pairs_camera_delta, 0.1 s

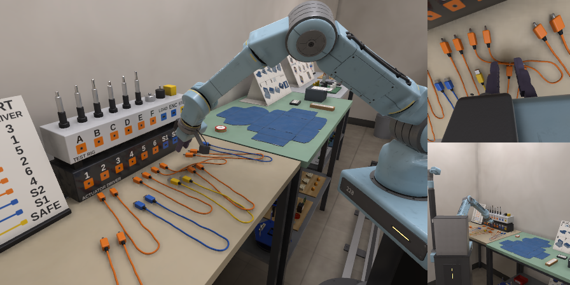R -109 16 884, -37 69 62, 60 -34 73, 24. Base. Camera 1325, 1 -91 -41

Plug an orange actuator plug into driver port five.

position x=-30 y=+16 z=-9 rotation rx=+0.7 ry=+2.5 rz=+3.8 | base forward=+0 left=+0 turn_left=+0.0
